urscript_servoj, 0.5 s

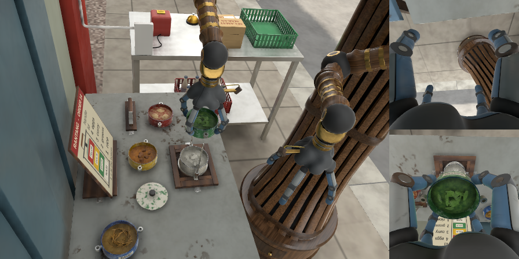R joints 69 89 -115 118 77 -69 44, 547 -380 269, -1 0 -100, 99 12 -1, 113, tips 0 -68 178, 67 -1 179, 0 64 178, -66 -1 178. L joints -93 53 95 118 -54 -103 68, 498 7 248, 0 0 -100, 0 -100 0, 195, tips 0 110 179, 110 0 179, 0 -110 179, -110 0 179. Torso joints 521. Base. Camera 1233 44 1032, -59 -39 -71, -64 75 13
servoj([1.2126, 1.5532, -2.0027, 2.0514, 1.3455, -1.2056, 0.7682]) # right
rq_move(108) # right
set_thumb([0.000, -0.068, 0.178]) # right
set_index([0.067, -0.001, 0.179]) # right
set_middle([0.000, 0.064, 0.178]) # right
set_ring([-0.066, -0.001, 0.178]) # right
servoj([-1.6218, 0.9184, 1.6555, 2.0568, -0.9469, -1.7950, 1.1810]) # left
rq_move(0) # left
set_thumb([0.000, 0.110, 0.179]) # left
set_index([0.110, 0.000, 0.179]) # left
set_middle([0.000, -0.110, 0.179]) # left
set_ring([-0.110, 0.000, 0.179]) # left
set_torso([0.521])
set_base([0.000, 0.000, 0.0000])

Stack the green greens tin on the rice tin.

servoj([1.2072, 1.5219, -2.0317, 2.0293, 1.3041, -1.1831, 0.7784]) # right
rq_move(127) # right
set_thumb([0.000, -0.047, 0.174]) # right
set_index([0.031, -0.003, 0.170]) # right
set_middle([0.001, 0.031, 0.169]) # right
set_ring([-0.030, 0.001, 0.169]) # right
servoj([-1.6204, 0.9184, 1.6551, 2.0561, -0.9468, -1.7955, 1.1802]) # left
set_base([0.000, 0.000, 0.0001])
